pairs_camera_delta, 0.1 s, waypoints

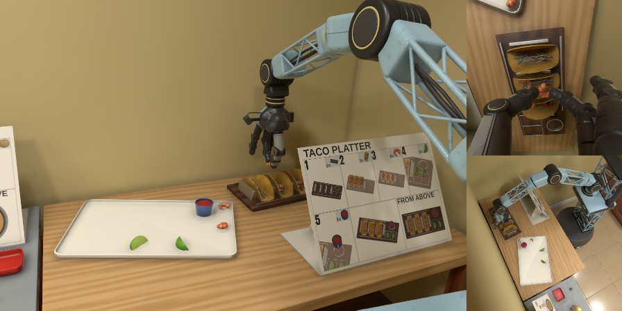R 123 11 1321, -3 93 36, -31 -35 88, 18, tips 0 -22 175, 30 95 177, 0 19 177, -30 94 176. Camera 1461, 4 -93 -37

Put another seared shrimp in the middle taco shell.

position x=+5 y=+3 z=+7 rotation rx=+0.3 ry=+0.1 rz=-0.3 grip=-14 thumb thumb_x=+0 thumb_y=+4 thumb_z=-1 index index_x=+0 index_y=+0 index_z=+0 middle middle_x=+0 middle_y=-8 middle_z=-3
